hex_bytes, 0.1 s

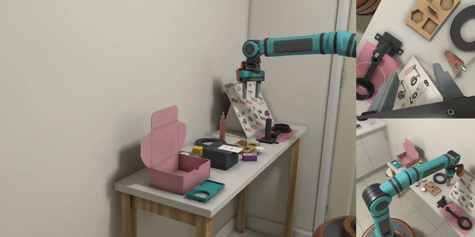R 355 327 1822, 0 100 0, -95 0 -30, 55. Camera 558, 0 24 97, 100 -2 0

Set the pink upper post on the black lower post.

78186883F7F48015B97E5
